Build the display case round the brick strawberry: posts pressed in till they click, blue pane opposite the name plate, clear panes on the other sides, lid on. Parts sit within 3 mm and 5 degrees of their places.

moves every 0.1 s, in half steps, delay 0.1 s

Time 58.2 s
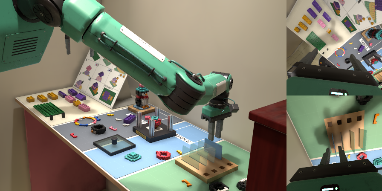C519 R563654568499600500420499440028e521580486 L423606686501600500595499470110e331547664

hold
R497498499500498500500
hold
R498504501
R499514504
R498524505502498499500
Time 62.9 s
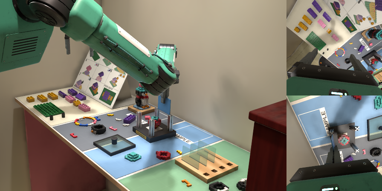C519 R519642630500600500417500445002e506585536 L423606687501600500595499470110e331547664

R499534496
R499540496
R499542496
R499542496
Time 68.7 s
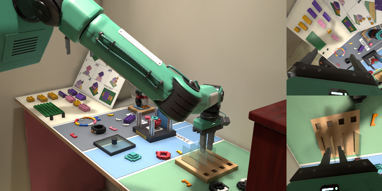C519 R555664563500600500420499440025e518583480 L423606686501600500595499470110e331547664

hold
R497498499500500500500
hold
R497496499
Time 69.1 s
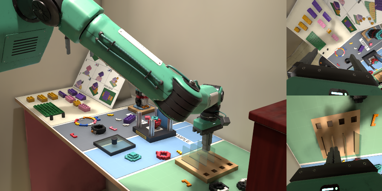C519 R555663563500600500421500439002e518583480 L423606686501600500595499470110e331547664

R497482499
R496464501
R485446512
R469436526
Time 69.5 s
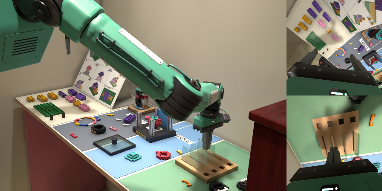C519 R555660563500600500421500439002e519581479 L423606686501600500595499470110e331547664

R452440545500502500500
R440450558e496514537
R432458565500502500500e492522548
R430464566500502500500
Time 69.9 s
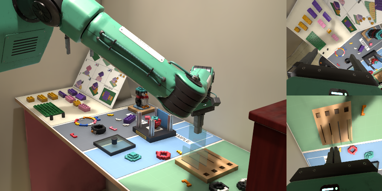C519 R546648572500600500420500440002e520581482 L423606686501600500595499470110e331547664

R428470566500502500500
R426472567500502500500
R426474567500502500500
R428474566500502500500
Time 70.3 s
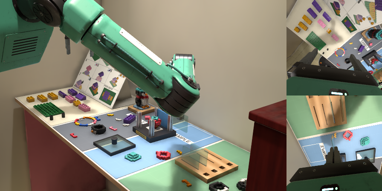C519 R530641587500600500419500441002e518585493 L423606686501600500595499470110e331547664

R428476566501502502500e477522572
R430476566501502502500
R434480560500502500500
R439484556500502500500
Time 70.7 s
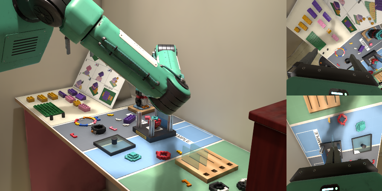C519 R516636600499600500418499442002e514589508 L423606686501600500595499470110e331547664

R447490549
R455498540
R465506532502502499500e476512539
R472514523
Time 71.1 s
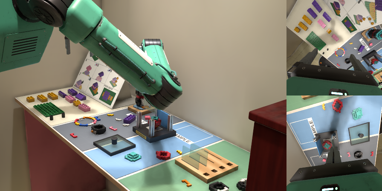C519 R503634613500600500418500443002e509590520 L423606687501600500595499470110e331547664

R484520510
R496518501
R499512498
hold
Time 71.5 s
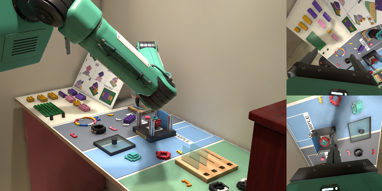C519 R499638616500600500417500444002e506592523 L423606687501600500595499470110e331547664

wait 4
R501498497
hold
R501498497
hold
hold
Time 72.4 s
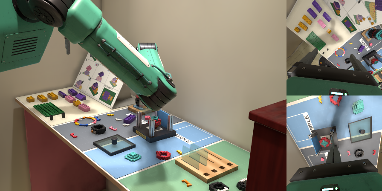C519 R499638616500600500417500444002e506593523 L423606687501600500595499470110e331547664

R499506498
R501514497498502501500
R501516497
R499516498
R499522498
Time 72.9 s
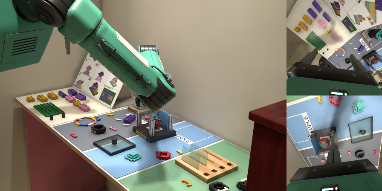C519 R500641616500600499417499445002e506593523 L423606687501600500595499470110e331547664

R499528498
R499534496
R499540496
R501544496
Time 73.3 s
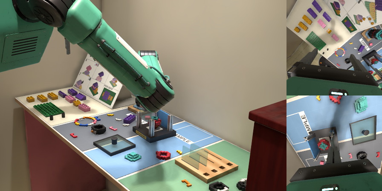C519 R500647616500600499417499445002e504594523 L423606687501600500595499470110e331547664

R501542496
R501538496e483512506
R501532496
R499518496
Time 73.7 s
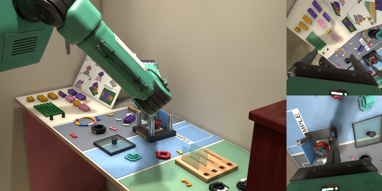C519 R500657616499600500417499445002e502597522 L423606687501600500595499470110e331547664

hold
hold
R501500496500500500516
hold
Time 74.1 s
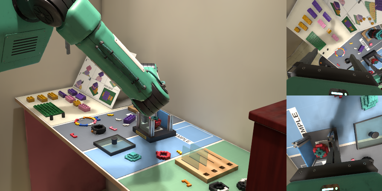C519 R500659616500600500417500445002e501597523 L423606687501600500595499470110e331547664

hold
hold
R498488501
R500474500
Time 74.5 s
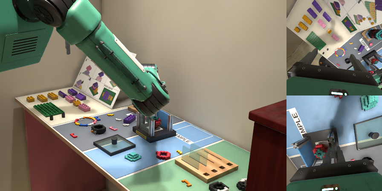C519 R500659616500600500417500445018e501597522 L423606687501600500595499470110e331547664

R502454495
R505434490
R520436474
R542456447500498500500
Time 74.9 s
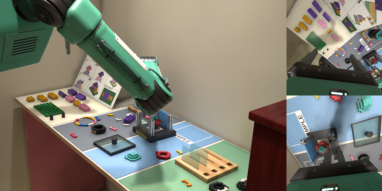C519 R500652616500600500417500445018e504595521 L423606687501600500595499470110e331547664

R556476425498498501503e532488435
R562488418500498500500e527488429
R562496418500498500500e527482427
R562498418500498500500e526478429
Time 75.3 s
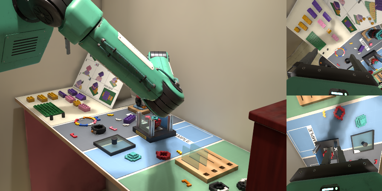C519 R510644604500600500417500444021e511592507 L423606687501600500595499470110e331547664

R562500418500498500500e524476430
R562500418500496500500e522474431
R563500420500498500504
R559502421500498500500
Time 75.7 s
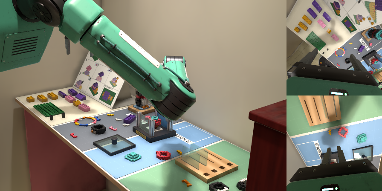C519 R526644584500600500419500442021e517586490 L423606686501600500595499470110e331547664

R558504424
R552506430
R548508438499498498500
R539512448
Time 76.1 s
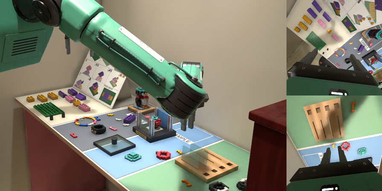C519 R539645567499600500419500441025e520579476 L423606686501600500595499470110e331547664

R531516457500498500500
R524522466
R513524478
R505522490
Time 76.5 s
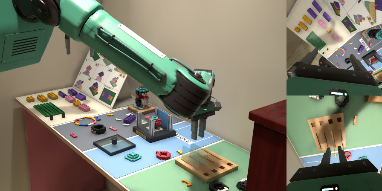C519 R546649558499600500420500440025e521575469 L423606686501600500595499470110e331547664

R499514498
hold
hold
hold
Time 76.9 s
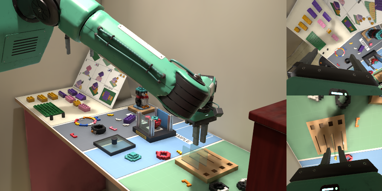C519 R547653557500600500420500440025e520576469 L423606686501600500595499470110e331547664

R497498499
hold
R496498499
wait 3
R498510501
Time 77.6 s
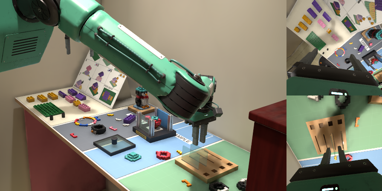C519 R547653557500600500420500440025e520576469 L423606686501600500595499470110e331547664

R498524501
R498532501e489524517
R497536499
R499532496499500498500
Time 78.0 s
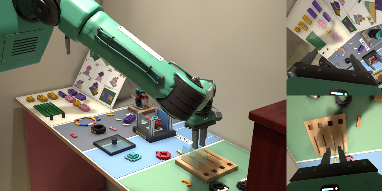C519 R547658557499600500420499440025e519579471 L423606686501600500595499470110e331547664

R497524499
R497512499
hold
hold
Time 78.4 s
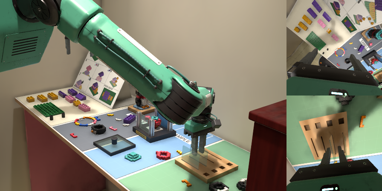C519 R547664557500600500420500440025e517581472 L423606686501600500595499470110e331547664

R499498498500500500475
hold
hold
hold
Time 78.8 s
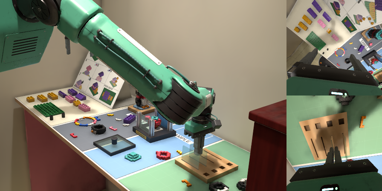C519 R547664557500600500420500440003e517581472 L423606686501600500595499470110e331547664

R497494499
R498478501
R495460504500498500500
R487442517500490500500
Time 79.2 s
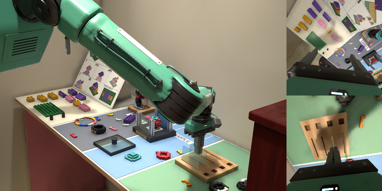C519 R547662557500600500420500440002e518581472 L423606686501600500595499470110e331547664

R478434533500480500500
R469440549500472500500
R462454560498466501500
R460466565498464501500
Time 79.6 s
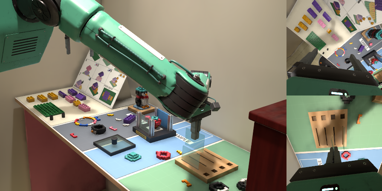C519 R543650564500600500429500429002e521578474 L423606686501600500595499470110e331547664

R462472565500464500500
R460478565501462502500
R460480565501462502500e495518563
R459480564500464500500
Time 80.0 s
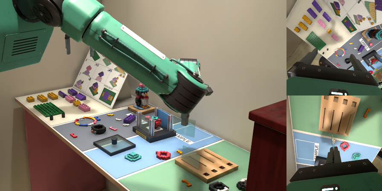C519 R535643578500600499452499412002e522579486 L423606686501600500595499470110e331547664

R459482564500464500500
R462482565502464499500
R462482565502462499500
R461482563500462500500
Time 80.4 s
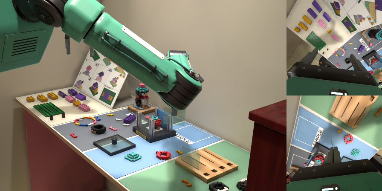C519 R526640593500600499479499402002e521582500 L423606686501600500595499470110e331547664

R460482565500464500500
R460482565500464500500
R461482563500464500500
R461482563503464501500e482498568
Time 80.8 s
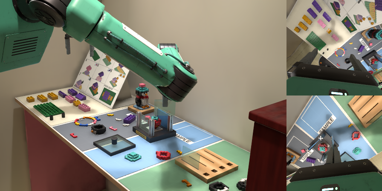C519 R518636608500600499508499400002e519581514 L423606686501600500595499470110e331547664

R461484563503462501500e478498569
R463490558500466500500
R466492555500468500500
R471496549500472500500
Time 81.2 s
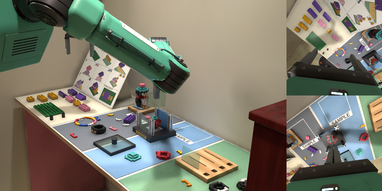C519 R509633622500600499535499406002e515580528 L423606687501600500595499470110e331547664

R474502541502476499500
R480510533502480499500
R483518523500484500500
R490522512
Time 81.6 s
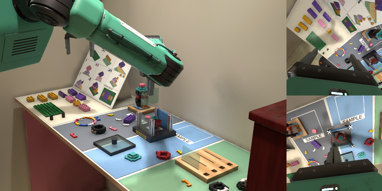C519 R504634632500600499552499415002e512578538 L423606687501600500595499470110e331547664

R497522503502498499500
R499512498
hold
hold
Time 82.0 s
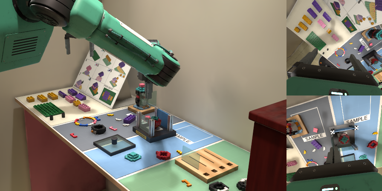C519 R502639634500600500556500417002e510579540 L423606687501600500595499470110e331547664

hold
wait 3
R501498496
hold
hold
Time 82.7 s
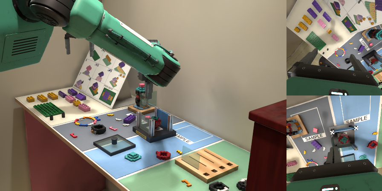C519 R503639633500600500555500417002e510579540 L423606687501600500595499470110e331547664

hold
R502506499
R502514499
R501516497
R499516496
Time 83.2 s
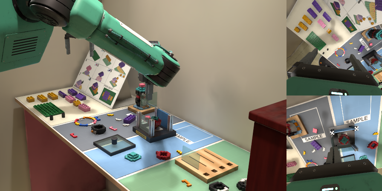C519 R503641634500600500555500417002e509579540 L423606687501600500595499470110e331547664

R499520496
R499528498
R501534497
R501540497e480516509
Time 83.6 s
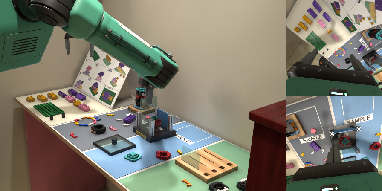C519 R503646633500600500555500417002e508581540 L423606687501600500595499470110e331547664

R499542496
R499540496
R501536497
R499530496
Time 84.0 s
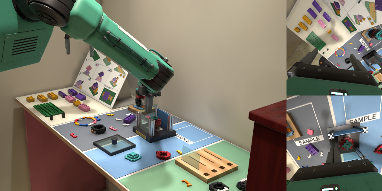C519 R503655633500600500555500417002e505584541 L423606687501600500595499470110e331547664

R499516496
hold
hold
R499500498500500500516
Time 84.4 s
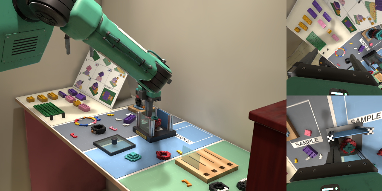C519 R503659633500600500556500417002e503585541 L423606687501600500595499470110e331547664

hold
R499498498
hold
R499486498
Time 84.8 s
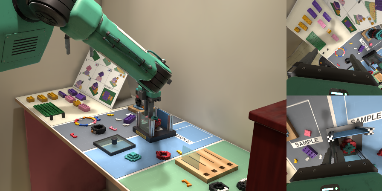C519 R503660633500600500556500417018e503585541 L423606687501600500595499470110e331547664

R499470498
R502448493500502500500
R508432480500508500500
R516436462500518500500e527494469
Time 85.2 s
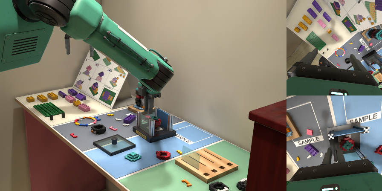C519 R503654633500600500555500417018e506583540 L423606687501600500595499470110e331547664

R524458443500530500500
R529480428498536501503
R532492425498538501500
R532496425500538500500
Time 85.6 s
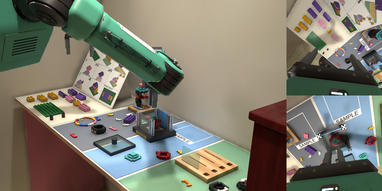C519 R508644622500600500537499407021e513583528 L423606686501600500595499470110e331547664

R531496425500538500500
R529498426500538500500
R531500427500538500500e509506435
R531500427500538500500
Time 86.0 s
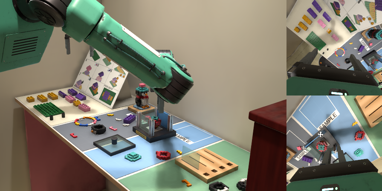C519 R515643606501600500509500400021e518583512 L423606686501600500595499470110e331547664

R531500425498538501500
R531500425498538501503
R529500428500536500500
R531500427500536500500
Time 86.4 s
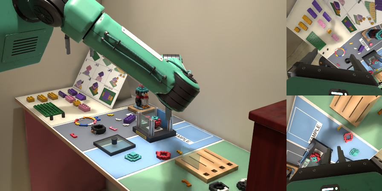C519 R522644590500600499479499402023e520583496 L423606686501600500595499470110e331547664

R529500426500538500500
R529500426500538500500
R531500427500538500500e498488441
R530504430500536500500
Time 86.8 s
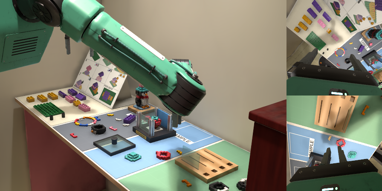C519 R529644574500600499452499412024e521579481 L423606686501600500595499470110e331547664

R527506433500534500503
R525506438499532498500
R521510446499528498500
R518514455500522500500
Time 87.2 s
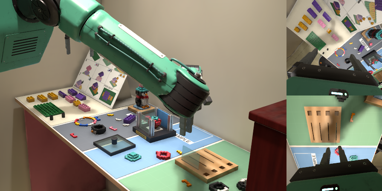C519 R536646559500600499430499428027e521575468 L423606686501600500595499470110e331547664

R514520463498518501500
R508524476500512500500
R502524489500506500500
R499516496
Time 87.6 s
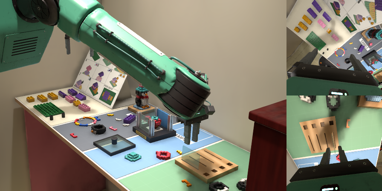C519 R539651551499600499421499439027e520573463 L423606686501600500595499470110e331547664

R497506499
hold
hold
hold
hold
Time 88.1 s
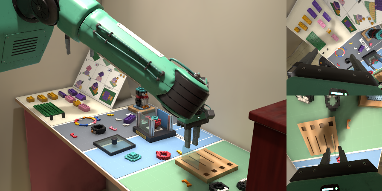C519 R539653551499600499420499439027e519574463 L423606686501600500595499470110e331547664

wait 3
R496510499502500499500
R496524499
R496532499
R497534499
